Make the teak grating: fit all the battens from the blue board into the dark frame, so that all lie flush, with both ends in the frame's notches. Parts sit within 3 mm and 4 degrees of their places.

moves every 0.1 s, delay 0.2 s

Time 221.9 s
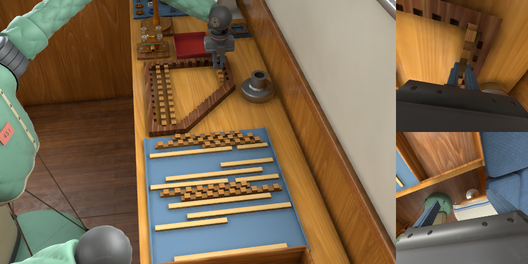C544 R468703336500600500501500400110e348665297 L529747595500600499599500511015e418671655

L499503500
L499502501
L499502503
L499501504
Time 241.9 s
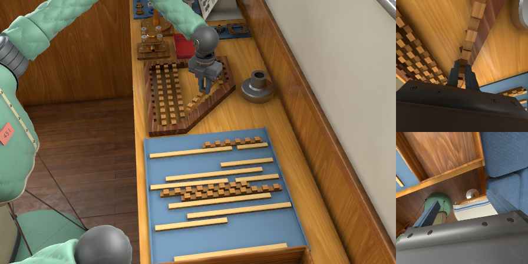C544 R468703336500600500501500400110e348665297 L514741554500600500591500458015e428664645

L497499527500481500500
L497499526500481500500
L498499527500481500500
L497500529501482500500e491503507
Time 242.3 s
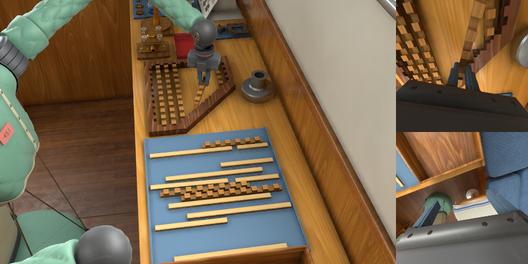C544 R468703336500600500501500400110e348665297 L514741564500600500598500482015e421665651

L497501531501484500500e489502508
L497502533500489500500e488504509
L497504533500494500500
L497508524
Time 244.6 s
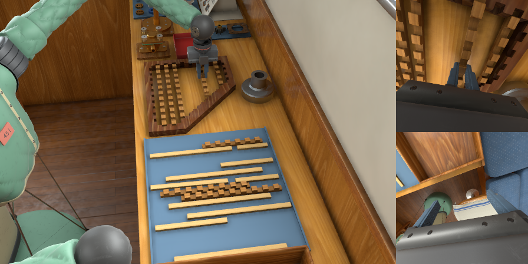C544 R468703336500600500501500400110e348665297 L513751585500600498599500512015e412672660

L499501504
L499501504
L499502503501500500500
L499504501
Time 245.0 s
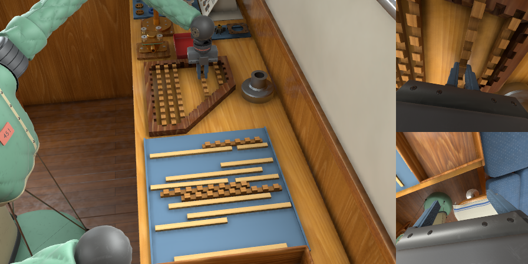C544 R468703336500600500501500400110e348665297 L513752586500600498599500512015e412672660

L499507500501500500500
L499508500e508499495
L499507500
L499503500
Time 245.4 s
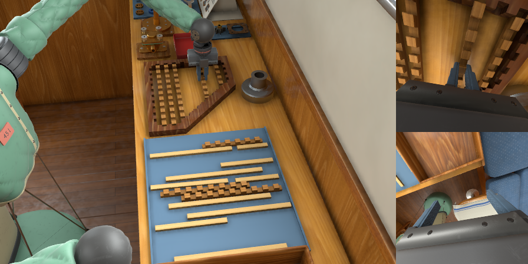C544 R468703336500600500501500400110e348665297 L513755586500600500599500512015e413672659

hold
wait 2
L499500501500500500510
L499500501500500500508
hold
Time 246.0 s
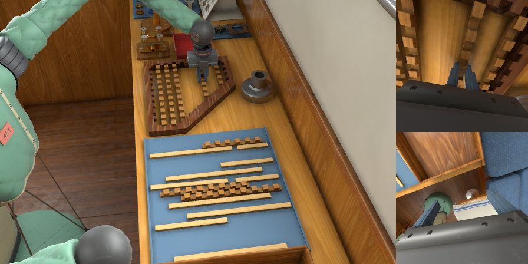C544 R468703336500600500501500400110e348665297 L513756586500600500599500512015e413672659

hold
hold
L499498500
L499494500
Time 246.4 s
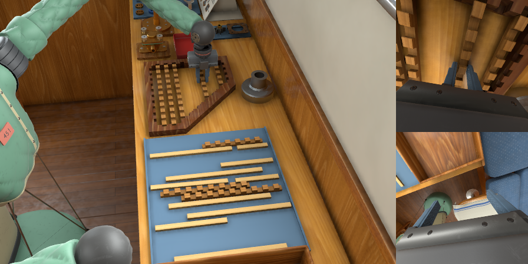C544 R468703336500600500501500400110e348665297 L513756586500600500599500512023e413673659

L499487501
L501480497
L503474489500501500500
L506477480500505500500e517488486
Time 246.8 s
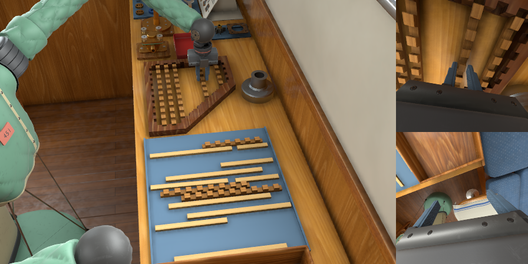C544 R468703336500600500501500400110e348665297 L513751585500600500599500512023e413671659

L510484472500511500500e524488481
L511490468500515500500e527491479
L510495470500517500500
L509497471500518500500
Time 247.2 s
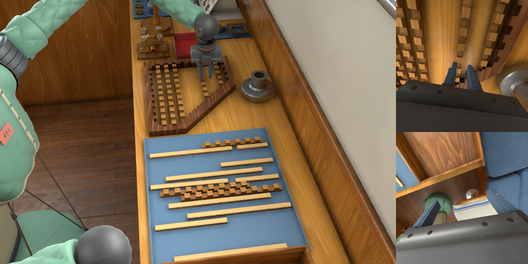C544 R468703336500600500501500400110e348665297 L517744573500600500600500497023e420666652

L509498472499519500500
L509498472499519500500
L509498472500519500500e525498478
L509499473500518499500e524496477
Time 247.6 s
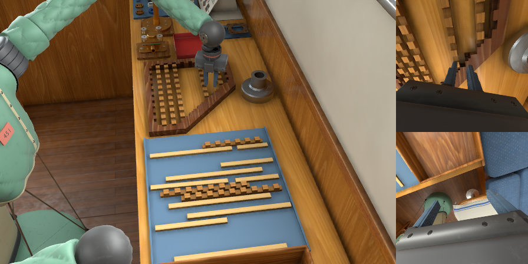C544 R468703336500600500501500400110e348665297 L522743558500600500594500466023e429666645

L509499472500518499500
L509499473500518500500
L510498472499519500500
L509498473499519500500
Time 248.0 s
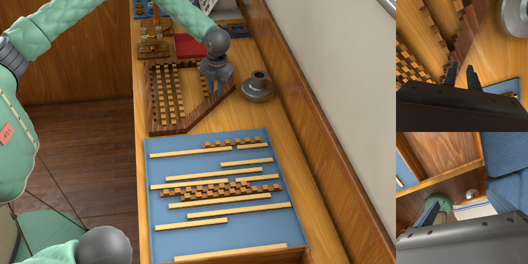C544 R468703336500600500501500400110e348665297 L525743547500600500583500444023e438664636

L509499473500519500500e523502475
L509499472500518499500e522500474
L509498472500518499500
L509498473500518500500
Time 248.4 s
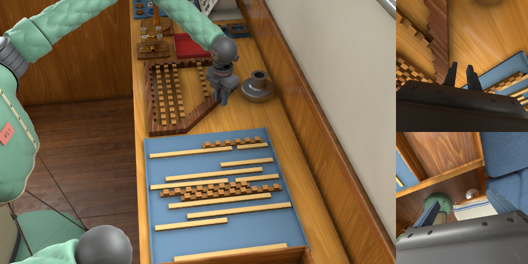C544 R468703336500600500501500400110e348665297 L530743533500600500561500420023e445665627

L509499473500519500500
L509499472499519500500
L509499472499518500500e520506473
L509500471500517499500e520504471
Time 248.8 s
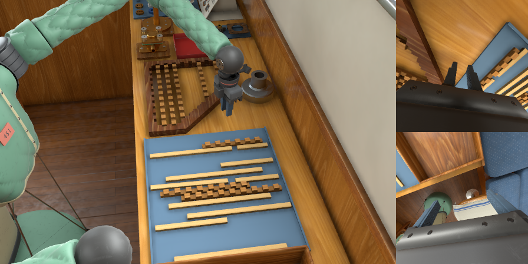C544 R468703336500600500501500400110e348665297 L534743520499600500535500406023e453667617

L511499468500517499500e521506468
L511500467500514500500e522508465
L511503468500507500500e520508466
L509505474500503500500e517508470
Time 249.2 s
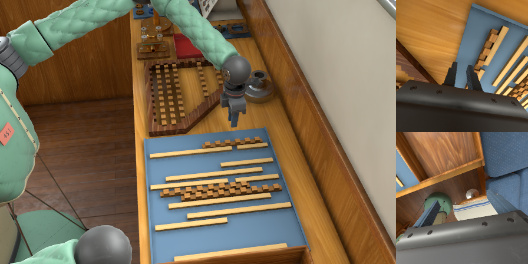C544 R468703336500600500501500400110e348665297 L538743507500600500515500401023e460668605

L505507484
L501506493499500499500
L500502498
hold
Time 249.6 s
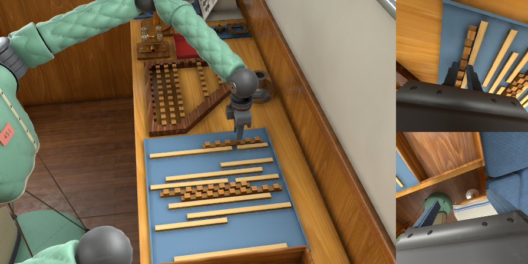C544 R468703336500600500501500400110e348665297 L541747499500600500512500401023e463669598

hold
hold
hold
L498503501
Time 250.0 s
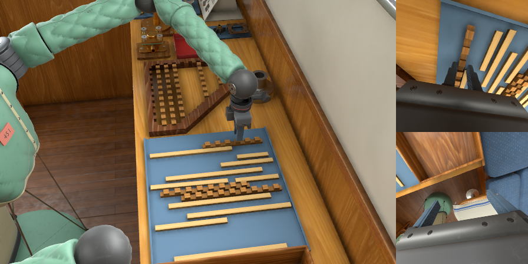C544 R468703336500600500501500400110e348665297 L541747498500600500512500401023e464670598

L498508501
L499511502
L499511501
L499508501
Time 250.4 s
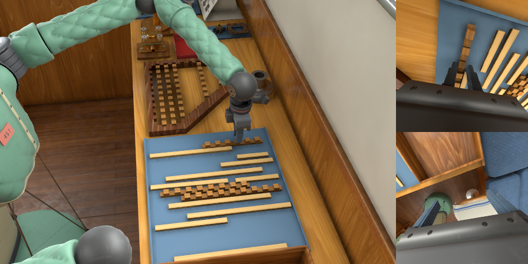C544 R468703336500600500501500400110e348665297 L541751499500600500512500401023e464672598

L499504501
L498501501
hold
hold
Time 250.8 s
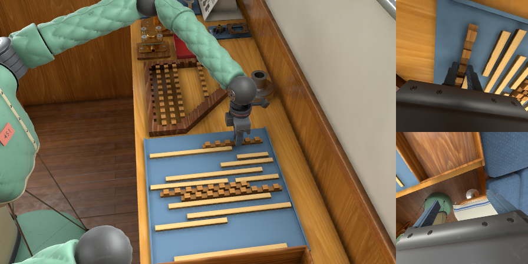C544 R468703336500600500501500400110e348665297 L540753499500600500512500401023e464673598

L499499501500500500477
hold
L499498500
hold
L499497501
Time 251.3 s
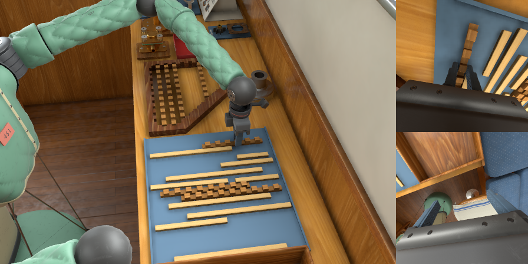C544 R468703336500600500501500400110e348665297 L540753499500600500512500401015e464673598

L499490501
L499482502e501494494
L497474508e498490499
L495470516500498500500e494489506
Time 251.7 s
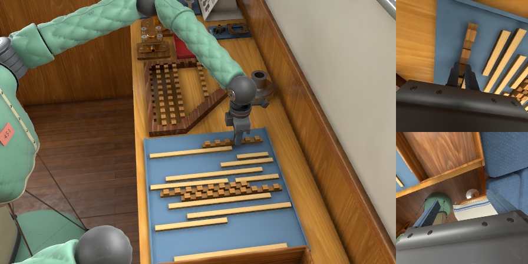C544 R468703336500600500501500400110e348665297 L540751498500600500512500401015e464671598

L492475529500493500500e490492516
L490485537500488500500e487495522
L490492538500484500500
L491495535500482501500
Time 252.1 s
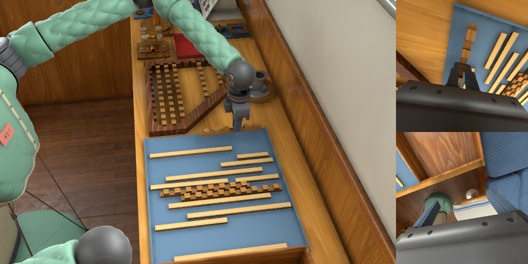C544 R468703336500600500501500400110e348665297 L539741508500600500520500402015e458666607

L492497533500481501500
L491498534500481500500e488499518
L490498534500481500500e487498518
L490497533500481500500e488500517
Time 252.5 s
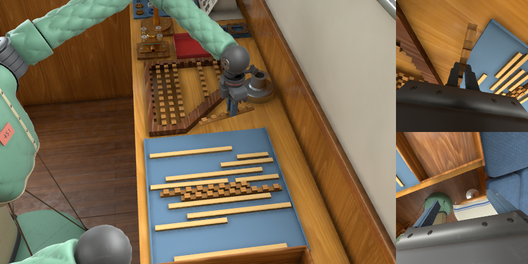C544 R468703336500600500501500400110e348665297 L535739525500600500549500413015e451664619

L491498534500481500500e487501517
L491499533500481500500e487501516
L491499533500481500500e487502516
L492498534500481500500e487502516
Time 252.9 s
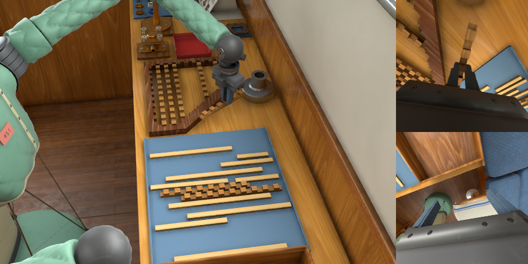C544 R468703336500600500501500400110e348665297 L532739539500600500572500431015e443663629

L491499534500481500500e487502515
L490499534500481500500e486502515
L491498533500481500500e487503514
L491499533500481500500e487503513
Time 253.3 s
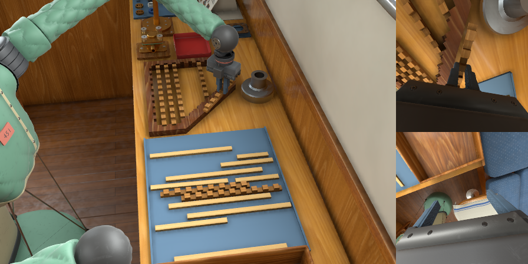C544 R468703336500600500501500400110e348665297 L529739552500600500587500451015e435663638

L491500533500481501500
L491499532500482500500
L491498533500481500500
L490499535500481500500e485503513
